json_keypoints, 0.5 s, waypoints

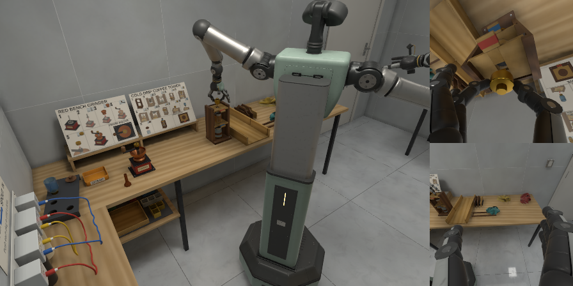R 523 -339 568, 51 79 -35, 85 -52 6, 126, tips 0 -75 145, 23 74 147, 0 74 147, -23 74 147. L 287 606 309, 24 13 -96, -50 87 -1, 33, tips 0 27 144, 23 -78 145, 0 -24 145, -23 -79 144. Base. Camera -1226 -158 997, 76 40 -52, 45 -89 -3
{"right": {"points": [461.7, -434.1, 609.6, 460.4, -301.2, 563.8, 584.8, -377.3, 572.4], "thumb": [0.0, -75.3, 145.1], "index": [23.0, 73.7, 146.7], "middle": [0.0, 73.7, 146.7], "ring": [-23.0, 73.7, 146.7]}, "left": {"points": [258.2, 591.3, 424.8, 273.3, 629.5, 309.0, 299.7, 583.4, 309.4], "thumb": [0.0, 26.9, 144.1], "index": [23.0, -78.3, 144.6], "middle": [0.0, -24.0, 145.4], "ring": [-23.0, -78.6, 144.5]}, "base": [0.0, 0.0, 0.000]}

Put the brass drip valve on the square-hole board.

{"right": {"points": [460.7, -435.5, 609.4, 459.3, -302.6, 563.7, 583.8, -378.7, 572.4], "index": [23.0, 73.6, 146.8], "middle": [0.0, 73.6, 146.8], "ring": [-23.0, 73.6, 146.8]}, "left": {"points": [260.0, 594.4, 419.5, 278.4, 626.2, 303.6, 297.7, 592.8, 303.9], "thumb": [0.0, 8.7, 138.2], "index": [23.0, -78.8, 144.4], "middle": [0.0, 2.3, 135.3], "ring": [-23.0, -78.8, 144.4]}, "base": [-0.2, 0.3, 0.000]}
